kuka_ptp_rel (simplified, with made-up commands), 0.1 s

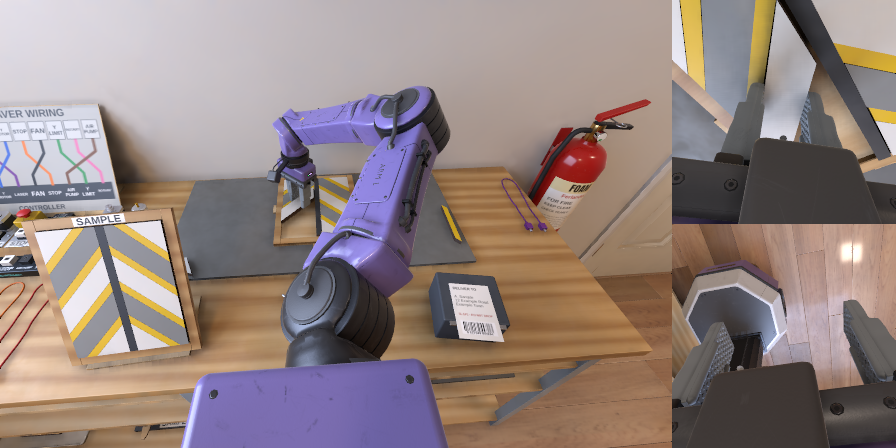R joints 169 -16 -18 130 40 -55 -19, 377 -312 146, 0 0 -100, 0 -100 0, 94. L joints 124 52 -91 87 89 -78 -66, 1 735 42, 0 0 -100, 72 -70 0, 33. Torso joints 634. Base. Head 86 45. Camera 56 81 593, 5 71 -71, 100 -7 0

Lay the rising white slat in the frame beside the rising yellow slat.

L: PTP_REL {A1 -0.09, A2 0.11, A3 0.27, A4 0.00, A5 -0.04, A6 0.27, A7 -0.12}
L: GRIP(30.9)
